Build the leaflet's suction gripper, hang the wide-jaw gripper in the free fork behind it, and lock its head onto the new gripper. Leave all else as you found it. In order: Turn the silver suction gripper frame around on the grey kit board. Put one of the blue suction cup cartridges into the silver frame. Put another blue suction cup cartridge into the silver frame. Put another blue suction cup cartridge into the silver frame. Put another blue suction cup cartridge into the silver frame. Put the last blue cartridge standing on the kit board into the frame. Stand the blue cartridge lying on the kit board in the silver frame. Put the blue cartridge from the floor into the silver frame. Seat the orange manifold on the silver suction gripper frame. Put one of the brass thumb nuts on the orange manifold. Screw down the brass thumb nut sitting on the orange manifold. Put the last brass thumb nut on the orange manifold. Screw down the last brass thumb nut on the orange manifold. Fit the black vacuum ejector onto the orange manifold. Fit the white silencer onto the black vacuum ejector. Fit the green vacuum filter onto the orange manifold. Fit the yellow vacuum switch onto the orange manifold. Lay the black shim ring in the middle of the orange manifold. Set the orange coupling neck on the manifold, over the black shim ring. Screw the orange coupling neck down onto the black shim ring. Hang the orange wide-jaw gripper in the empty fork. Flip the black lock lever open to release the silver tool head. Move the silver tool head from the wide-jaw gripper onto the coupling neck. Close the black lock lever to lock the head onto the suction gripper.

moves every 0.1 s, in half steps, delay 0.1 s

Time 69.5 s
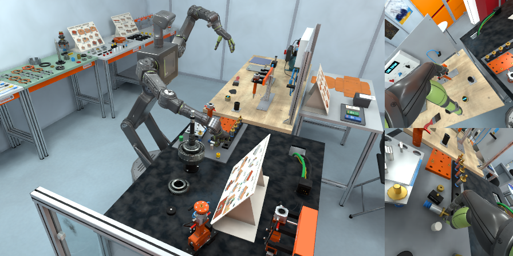C532 R546738579495600504568500573000t515537625i517557626m506544569r490540561l479540555e470670587 L558639717500600501408500540096t515512623i521394624m504394625r487393622l472396602e507595799

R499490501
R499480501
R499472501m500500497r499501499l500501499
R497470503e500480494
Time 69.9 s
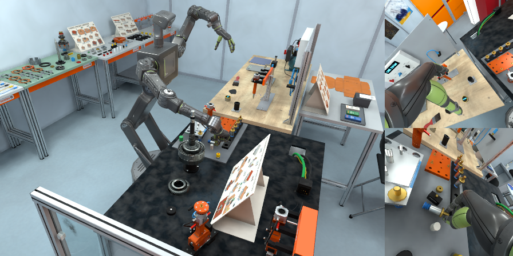C532 R546736579495600504568500573000t515537624i517557626m506544567r491541558l479540553e469669587 L558639717500600501408500540096t515512623i521394624m504394625r487393622l472396602e507595799

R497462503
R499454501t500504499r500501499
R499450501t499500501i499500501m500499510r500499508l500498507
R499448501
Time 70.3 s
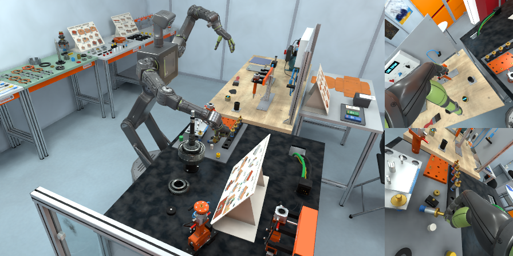C532 R546728579495600504568500573000t515541623i517552624m506544565r490542558l479541553e468664585 L558639717500600501408500540096t515512623i521394624m504394625r487393622l472396602e507595799

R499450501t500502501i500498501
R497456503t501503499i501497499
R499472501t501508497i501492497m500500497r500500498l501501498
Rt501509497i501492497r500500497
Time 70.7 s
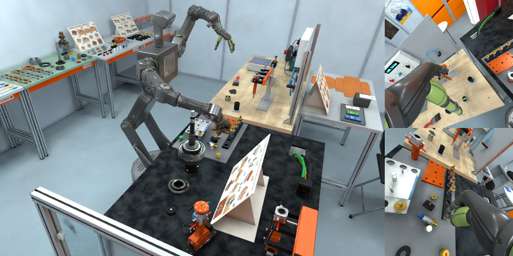C532 R546719579495600504568501573000t515541625i517553626m506543574r490540566l478539559e466660584 L558639717500600501408500540096t515512623i521394624m504394625r487393622l472396602e507595799

Rm500500497r500500497l501501497
R499498501m500500497r500500498
R496506499501502501500t501505498i501495498m500500498
R494516494503502503500t501496500i500503500m500500501r500500501l500500501
